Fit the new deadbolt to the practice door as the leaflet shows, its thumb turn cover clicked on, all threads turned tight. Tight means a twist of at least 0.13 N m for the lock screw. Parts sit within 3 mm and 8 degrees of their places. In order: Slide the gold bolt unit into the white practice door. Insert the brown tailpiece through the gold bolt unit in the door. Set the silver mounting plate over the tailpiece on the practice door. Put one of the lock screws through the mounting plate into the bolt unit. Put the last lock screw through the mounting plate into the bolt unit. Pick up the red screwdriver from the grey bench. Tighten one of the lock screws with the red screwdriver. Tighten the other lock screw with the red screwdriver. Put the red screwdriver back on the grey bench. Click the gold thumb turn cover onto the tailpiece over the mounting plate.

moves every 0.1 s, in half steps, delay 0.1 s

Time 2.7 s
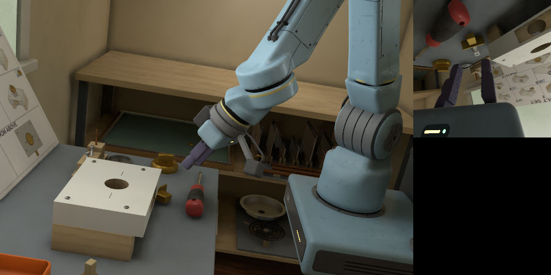C519 R504580438450586513454486413032e568472465

R491526515496504502500
R483540520495508504500
R478546517492510505500
R474546512493508503500
R477540507496504502500
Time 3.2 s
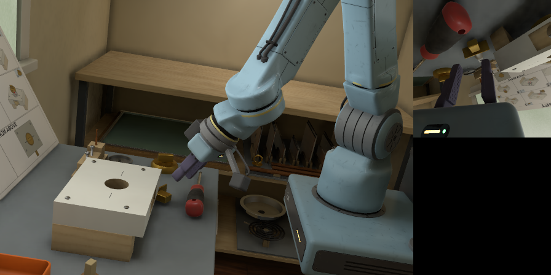C519 R500589442448585512449481416032e563475461

R479534504497502501500
R482530503
R483526504
R483526504
R489522507507494497500
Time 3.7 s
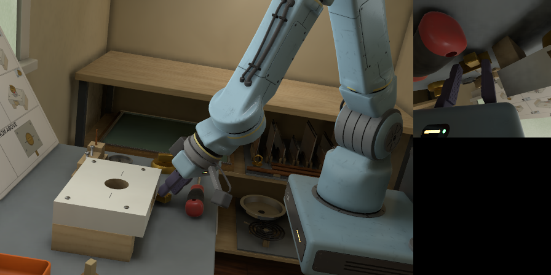C519 R494597443448585511448479417032e555481455

R498516511517482492500
R507508511522474490500
R508508514525472490500
R504508512520480491500
hold
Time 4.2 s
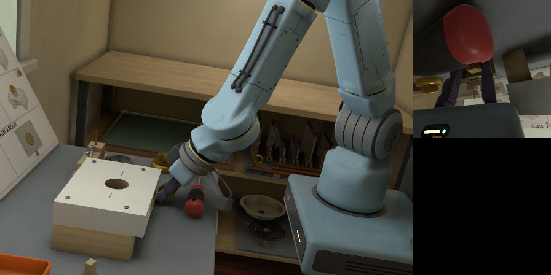C519 R495601446452586517464498407032e553484453

hold
R500500500500500500468
hold
hold
hold
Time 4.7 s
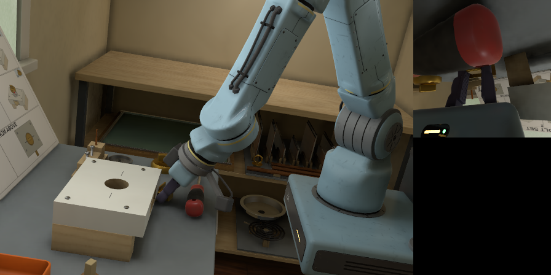C519 R495601446453587518465500406020e552484452

hold
hold
hold
hold
R515478495
R533454492500498500500
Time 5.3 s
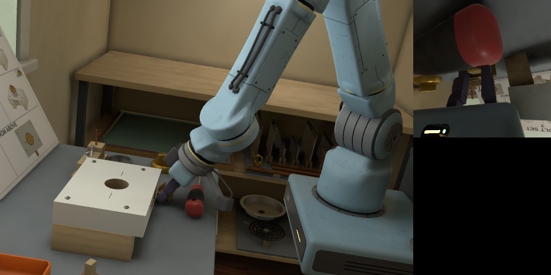C519 R495601446453587518465500406019e552484452

R548434490500492500500
R559428484500486500500
R568430469500482500500
R570444454499480502500
R562472433501480503500
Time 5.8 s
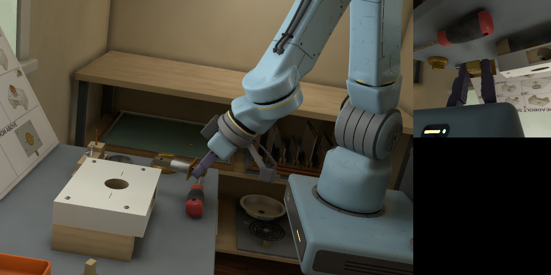C519 R510583440451587512476500403019e568472463

R552496415502480501500
R529520407502480501500
R508536411499482502500
R485536432499488502500
R473528456
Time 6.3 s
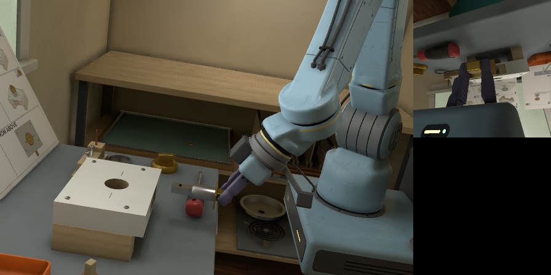C519 R519586418449586504493500400019e572474456

R479514480
R491504495
hold
hold
R486500503502498501500
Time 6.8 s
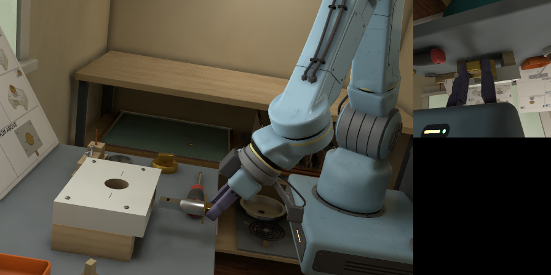C519 R515589414448586503495500400019e568478450

R474498505
R465498504
R463500503
R457500502
R449498504
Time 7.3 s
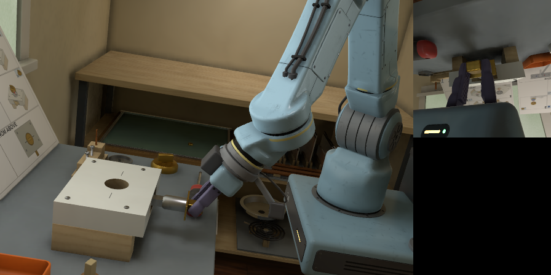C519 R507589415448586503495501400019e564479451

R449498504
R454500502
R461500502
R471498501
R486498501
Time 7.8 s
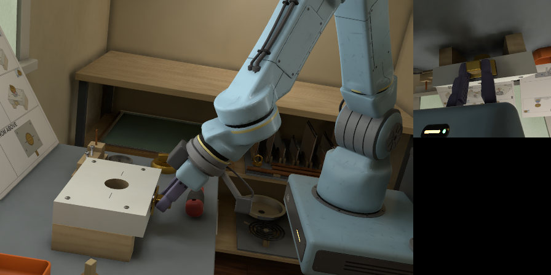C519 R495589415448586503496501400019e557482451

hold
hold
R497500501
R500500500502498501517
hold
R500500500500500500500
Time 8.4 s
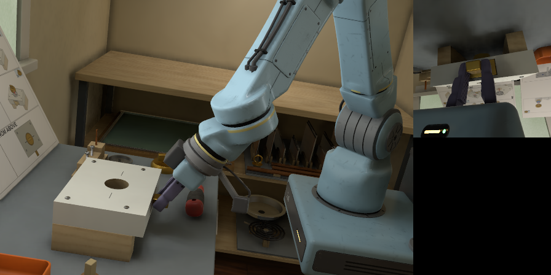C519 R494589415448585503495501400023e557482451

hold
hold
R500500496
R501500491
R501500491
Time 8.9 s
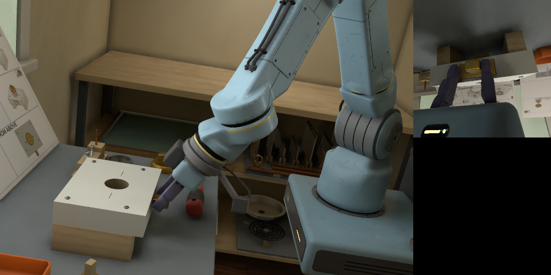C519 R494589415448586503495501400036e557482451

hold
hold
hold
R517480499
R534460502500498500500
R533442527502492497500
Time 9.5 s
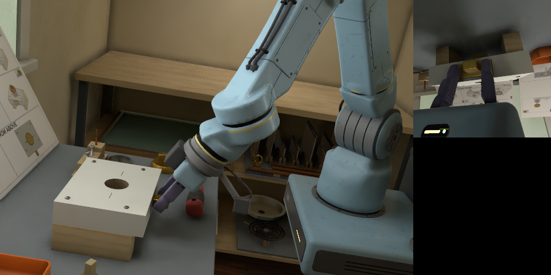C519 R495588414448586503495501400036e558481452

R519438554504484493484
R499448567505476491500
R485464563505470491500
R477478556505470491500
R476484551504470490500
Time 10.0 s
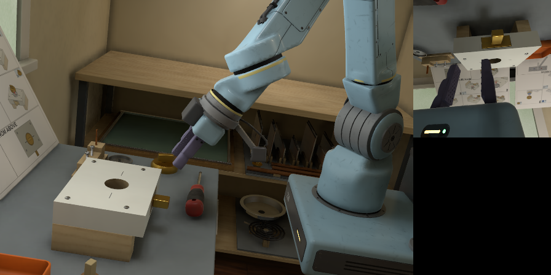C519 R499574426453588498513504401036e565472469

R476486546502470492500
R476488546504468493500
R476490546504468493500
R473492547502468492500
R472494549501468494500
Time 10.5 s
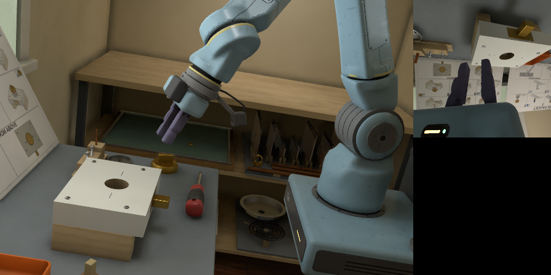C519 R493570440462592488541505409020e562471484

R471492548500468496500
R469492551500464496500
R464494558500460496500
R460496562498458496500
R458498565497454498500e458540599
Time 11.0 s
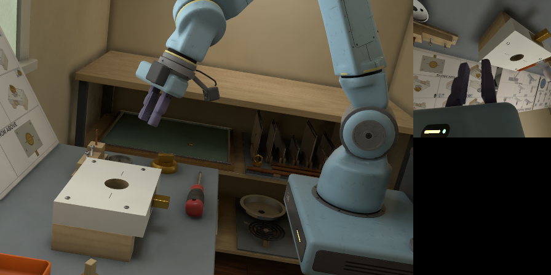C519 R484568453473594478568502427020e555474501

R455498569496452500500
R451500573493450500500
R450504570492450502500
R447510571489450503500
R441520574489452503500
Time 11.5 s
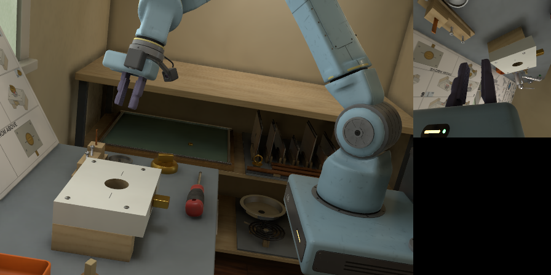C519 R472568472487592463593499464020e544488528

R436532571491458504500
R448546546492472505500
R466554517496486502500
R483538501499494502500
hold
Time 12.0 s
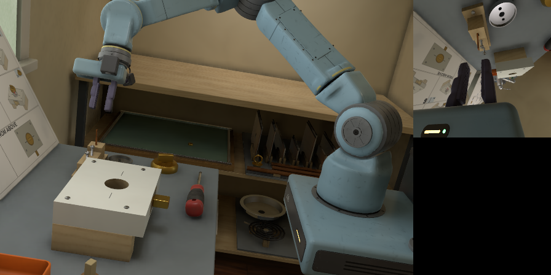C519 R458578487498588453600499495020e531508541

hold
R501500498
R501502498
R504512493
R507522485
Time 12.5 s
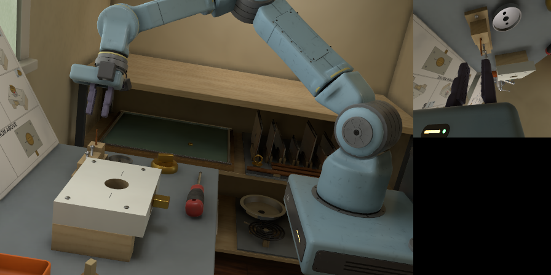C519 R457579486498588453600500496020e530510541

R504528482
R502530482
R500530484
R501526487500502500480
R498516492
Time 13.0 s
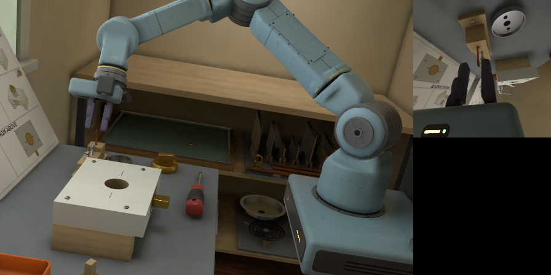C519 R458587482498588453600500496020e527512540

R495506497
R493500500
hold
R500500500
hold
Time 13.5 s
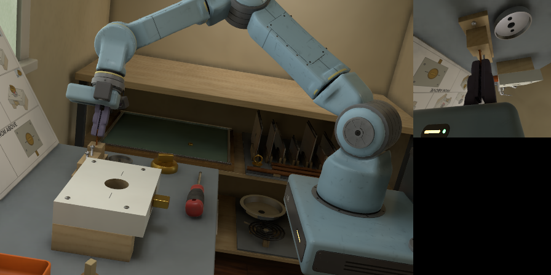C519 R457589481497588453600500495001e526513540

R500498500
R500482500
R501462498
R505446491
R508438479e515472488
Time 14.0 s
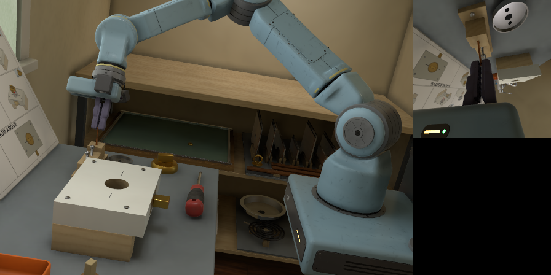C519 R458583481497588453600500495003e527511539

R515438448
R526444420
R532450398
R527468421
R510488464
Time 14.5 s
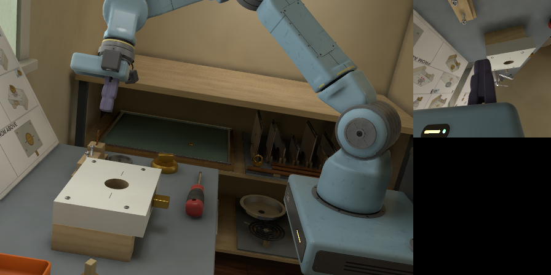C519 R463568462497588454600500495000e530501530

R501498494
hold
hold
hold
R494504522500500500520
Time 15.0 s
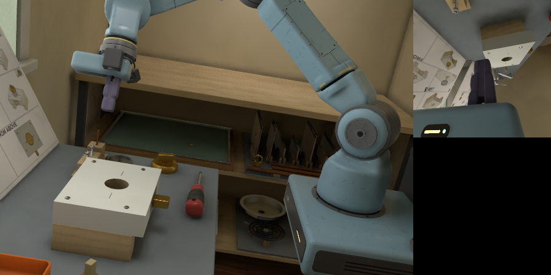C519 R464567460497588453600500495000e530500528

R488508547
R484514572
R482520583
R479528588
R480536582
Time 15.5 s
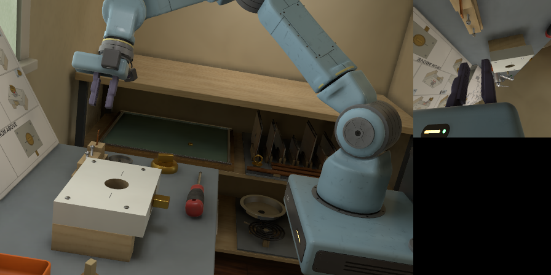C519 R460571476497588453600500495020e531503535

R484540553500498500500
R492538525
R496524507
R499508502
hold
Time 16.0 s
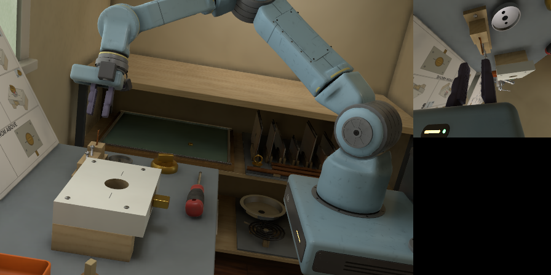C519 R458579486498588453600500496020e530509541

R500500500
R500502500
R503512495
R506524487500502500500
R503528483
R500528484
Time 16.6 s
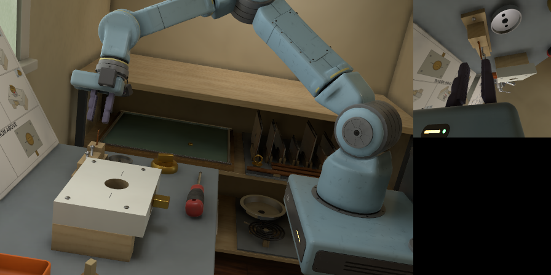C519 R458583484497588453600500495020e529510541

R499528486
R500526488500500500480
R497514493
R495504497
R496500500
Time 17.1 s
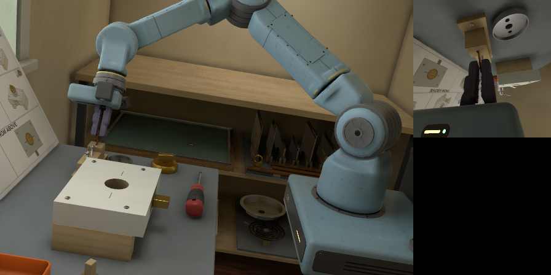C519 R458589481497588453600500495002e526513540

hold
hold
R500482500
R500464500
R500454500
